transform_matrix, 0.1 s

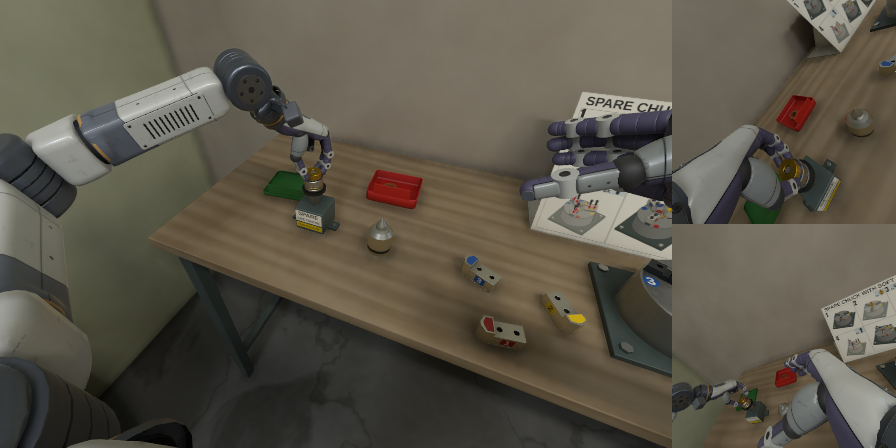R 421 -42 1183, 21 88 -42, 97 -22 1, 96, tips 15 -12 123, 21 106 124, 4 106 125, -13 107 122, -28 104 102. L 589 301 984, 1 0 -100, -91 42 -1, 24, tips 20 -27 124, 24 -67 125, 6 -65 125, -10 -43 56, -22 -42 51. Camera 126 35 1319, 67 31 -68, 42 -91 0
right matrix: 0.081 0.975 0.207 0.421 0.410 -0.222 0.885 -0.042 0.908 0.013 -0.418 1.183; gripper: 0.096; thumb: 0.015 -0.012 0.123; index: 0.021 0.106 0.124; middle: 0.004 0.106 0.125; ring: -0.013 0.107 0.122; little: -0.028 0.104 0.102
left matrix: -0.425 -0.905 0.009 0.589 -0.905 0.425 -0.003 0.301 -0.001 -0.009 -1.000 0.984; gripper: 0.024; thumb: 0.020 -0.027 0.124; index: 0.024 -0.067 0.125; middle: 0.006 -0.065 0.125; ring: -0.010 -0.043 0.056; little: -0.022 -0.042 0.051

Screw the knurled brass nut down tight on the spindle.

right matrix: 0.081 0.975 0.207 0.421 0.409 -0.222 0.885 -0.043 0.909 0.013 -0.417 1.183
left matrix: -0.427 -0.904 0.008 0.590 -0.904 0.427 -0.001 0.300 -0.002 -0.008 -1.000 0.984; gripper: 0.010; thumb: 0.018 -0.039 0.121; index: 0.023 -0.061 0.123; middle: 0.006 -0.060 0.123; little: -0.021 -0.041 0.051
